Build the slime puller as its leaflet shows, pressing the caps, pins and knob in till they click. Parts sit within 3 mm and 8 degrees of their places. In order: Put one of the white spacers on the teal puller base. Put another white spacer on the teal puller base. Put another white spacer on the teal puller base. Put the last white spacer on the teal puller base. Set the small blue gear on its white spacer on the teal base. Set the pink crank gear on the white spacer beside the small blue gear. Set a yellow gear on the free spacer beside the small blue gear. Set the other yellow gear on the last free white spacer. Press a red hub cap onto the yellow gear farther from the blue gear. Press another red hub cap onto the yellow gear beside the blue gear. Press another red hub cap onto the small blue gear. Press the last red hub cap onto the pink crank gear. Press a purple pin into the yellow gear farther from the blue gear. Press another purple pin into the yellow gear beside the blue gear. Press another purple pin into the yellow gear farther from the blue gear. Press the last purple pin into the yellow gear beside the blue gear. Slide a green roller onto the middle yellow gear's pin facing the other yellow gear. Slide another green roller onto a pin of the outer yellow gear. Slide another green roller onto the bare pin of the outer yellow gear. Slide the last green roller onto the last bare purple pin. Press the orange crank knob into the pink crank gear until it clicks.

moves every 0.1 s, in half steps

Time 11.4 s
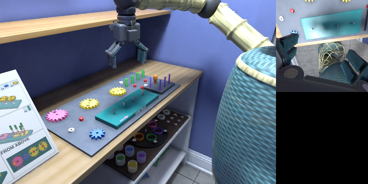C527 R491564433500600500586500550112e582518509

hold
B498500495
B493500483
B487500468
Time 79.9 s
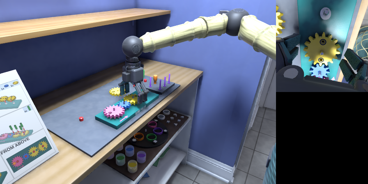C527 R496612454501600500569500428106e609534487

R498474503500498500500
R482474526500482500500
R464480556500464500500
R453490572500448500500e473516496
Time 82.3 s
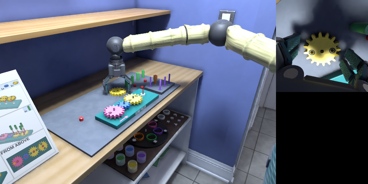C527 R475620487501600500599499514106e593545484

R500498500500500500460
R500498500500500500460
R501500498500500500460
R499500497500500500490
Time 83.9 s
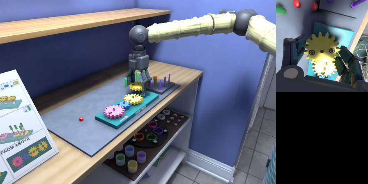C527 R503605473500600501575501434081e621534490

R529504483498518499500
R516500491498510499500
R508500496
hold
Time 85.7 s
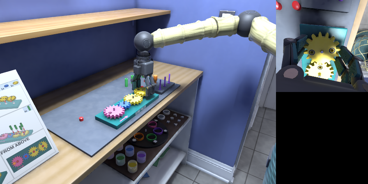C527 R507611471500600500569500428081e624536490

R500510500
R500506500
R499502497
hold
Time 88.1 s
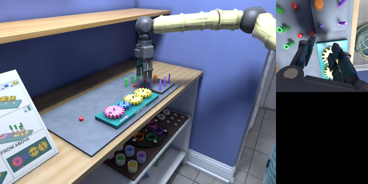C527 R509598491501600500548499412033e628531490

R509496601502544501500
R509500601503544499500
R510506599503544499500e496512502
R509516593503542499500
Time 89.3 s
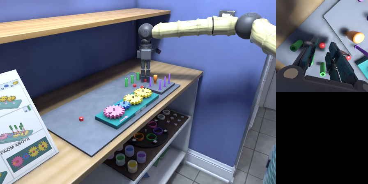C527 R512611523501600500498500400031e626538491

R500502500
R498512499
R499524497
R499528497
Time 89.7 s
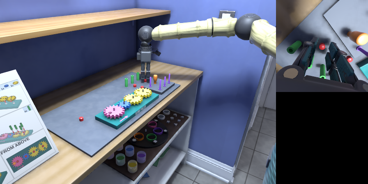C527 R512614523501600500498500400031e626539491

R500526500
R498520499
R499514497
hold
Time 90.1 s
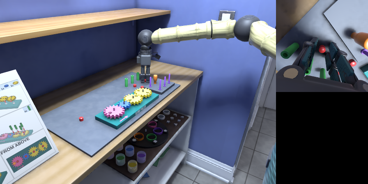C527 R512618523501600500498500400031e625541491

hold
R500498500
hold
R498500499500500500469
hold
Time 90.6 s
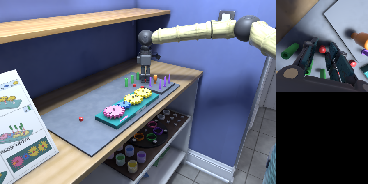C527 R512619523501600500498500400031e625541491

hold
R501498498
R501496498
R500486500
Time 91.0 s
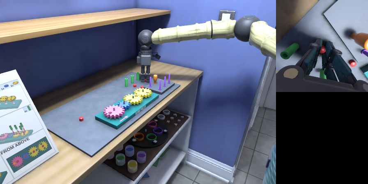C527 R512619523501600500498500400012e625541491

R499472497
R499448487
R496428473
R494426445e512474496
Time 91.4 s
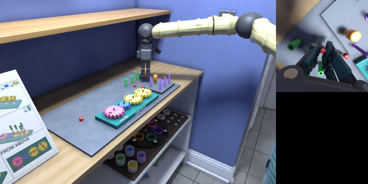C527 R512608520501600500498500400012e627536491

R493438418
R492460402
R490478394
R488492390
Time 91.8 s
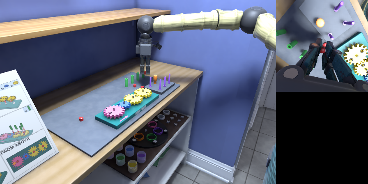C527 R510599503501600501498501400012e629531490

R488502390
R489510396
R491514407
R495518426e486506500
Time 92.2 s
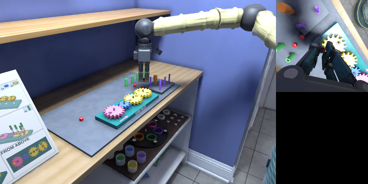C527 R508600478501600501498501400012e626529489

R496524446
R496522471
R496516488
R499508494
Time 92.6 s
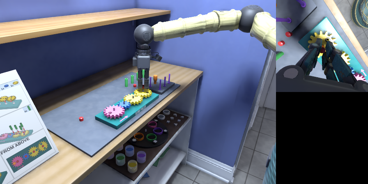C527 R508604471501600500498500400012e624530489

hold
R500500500
hold
hold
R498502499
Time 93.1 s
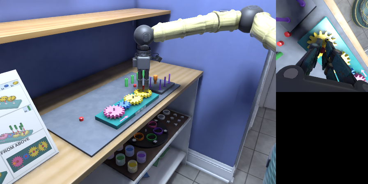C527 R507604471501600500498500400012e624531489

R498506499
R498508499
R498510499
R498510499
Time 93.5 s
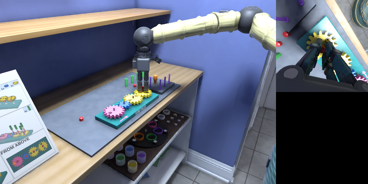C527 R507607470501600500498500400012e624531489

R500510500
R500510500
R500510500
R498512499
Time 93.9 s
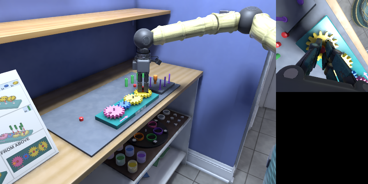C527 R507608471501600500498500400012e624532490

R498516499
R500522500
R500526500
R500530500
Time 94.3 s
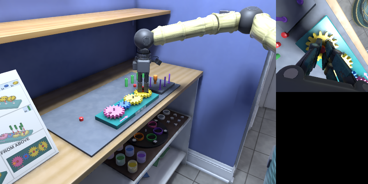C527 R507608470500600501498501400012e624532490

R498534499
R497502501
hold
hold
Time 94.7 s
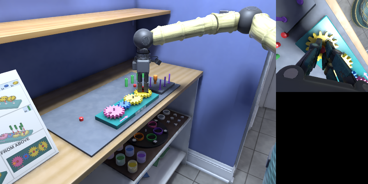C527 R507608470501600500498500400012e623532489

hold
hold
hold
R498500499502500501519
hold
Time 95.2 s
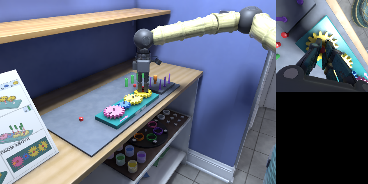C527 R507608470501600501498501400016e624532489

R500498500500500500500
R500496500
R501484498
R499472502
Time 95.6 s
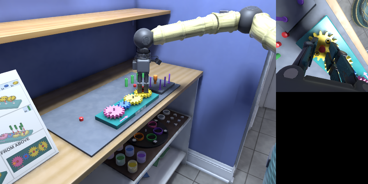C527 R507607470501600500498500400031e624531489

R492458522500510500500
R485454546500522500500
R479468573500532500500
R474486591500540500500
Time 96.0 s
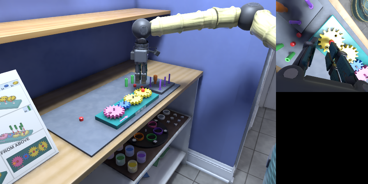C527 R504599480501600500483500401031e623528488

R471504599500544500500
R470516596500544500500e467516499
R476532581503540499500e470524501
R481548560503532499500
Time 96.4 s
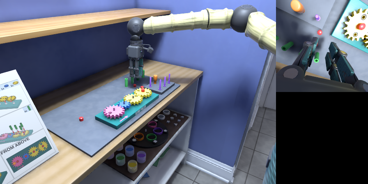C527 R499601499501600499456500410031e616531488

R489550534502522501500
R495542514502512501500
R501522503
R499506497502502501500
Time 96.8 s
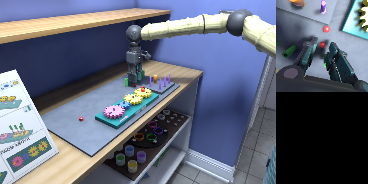C527 R497610506501600500443501418031e614534488

R499500497
hold
R501502498
R499514497
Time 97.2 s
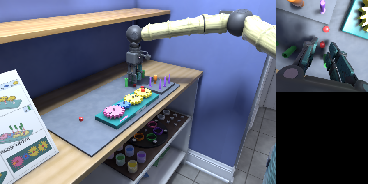C527 R497611505501600500443501418031e614534489

R498526499
R498530499
R498526499
R499518497
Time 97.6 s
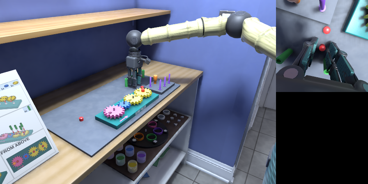C527 R497617505501600500443501418031e613537489

R499512497
R500506500
R500502500
hold
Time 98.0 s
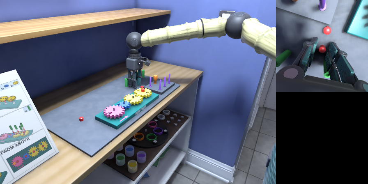C527 R497618505501600500443501418031e613537489

hold
R501498498500500500469
hold
hold
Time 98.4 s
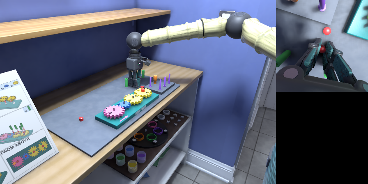C527 R497618505501600500443501418012e613537489

R498500499
R498498499
R498488499
R499474497500496500500
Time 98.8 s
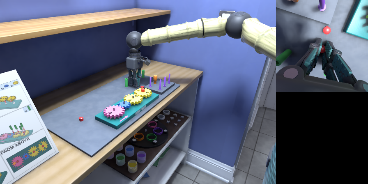C527 R497618505501600500443501418012e613537489

R500452483500480500500
R498436467500462500500
R497442447500446500500
R499462431501436498500
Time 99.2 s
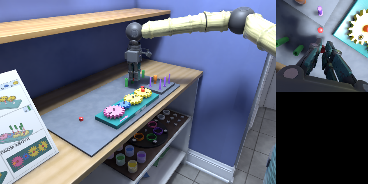C527 R497606499500600500466500406012e615532488

R498478426501432498500
R498486428498434499500
R498492428498434499500e502506501
R498496428498432499500
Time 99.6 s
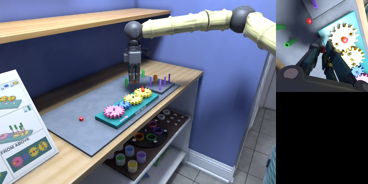C527 R496602481501600501524501403012e615531488

R498502428498432499500
R497502427500434500500
R499502424500438500500
R498502426498444499500
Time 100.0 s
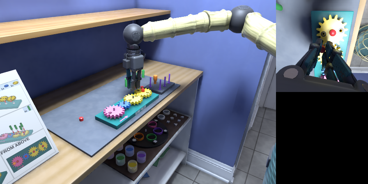C527 R496603467500600501563501422012e613531487

R496504434498454499500
R499506446497466501500
R500506464499480502500
R499506480500490500500
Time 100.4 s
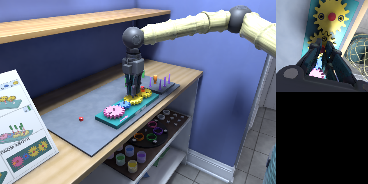C527 R496604454500600501582501443012e610531487

hold
hold
hold
hold
hold
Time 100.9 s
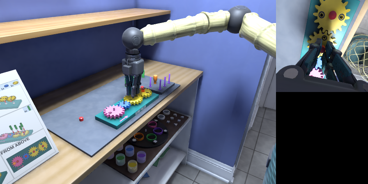C527 R496604454500600500582500443012e610531487

hold
R500502500
R500506500
R500508500
R500510500
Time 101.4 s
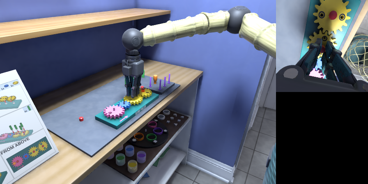C527 R496605454500600501582500443012e610531487

R500510500
R498510499
R499510497
R501512498
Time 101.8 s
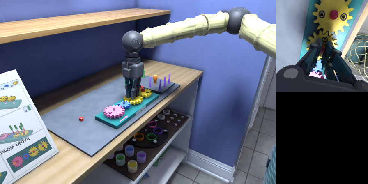C527 R496608454500600501582500443012e609532487

R501514498
R500518500e498516503
R500524500
R500526500
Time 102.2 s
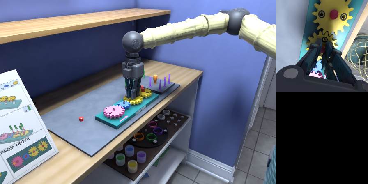C527 R496608454500600501582501443012e609533487

R500532500
R500536500
R499502502
hold
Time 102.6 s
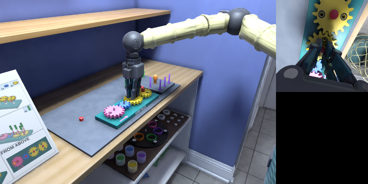C527 R496608454500600501582500443012e609533487

hold
hold
hold
hold
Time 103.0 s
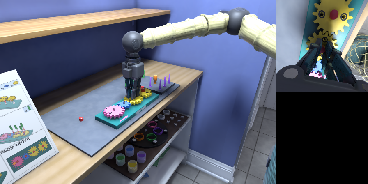C527 R496608454500600501582500443012e609533487

R498502499500500500519
R498500499
hold
R501496498
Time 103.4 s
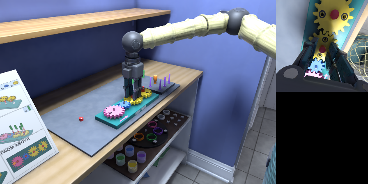C527 R496608454500600501582500443031e609533487

R501484498
R502474504500496500500
R506468531500478500500
R511470558500458500500
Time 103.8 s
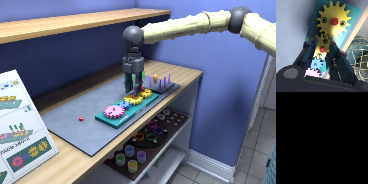C527 R496602459500600501588500453031e611531487

R511480576500442500500
R511490576500434500500
R511496573500430500500
R511498568500428500500
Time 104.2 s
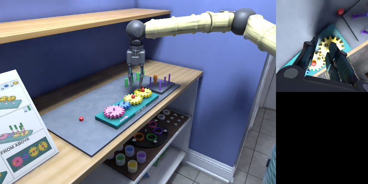C527 R499600475500600500600500502031e617533489

R511500566502430501500e517520507
R510504567503430499500
R510508570501428498500
R508512569500430500500
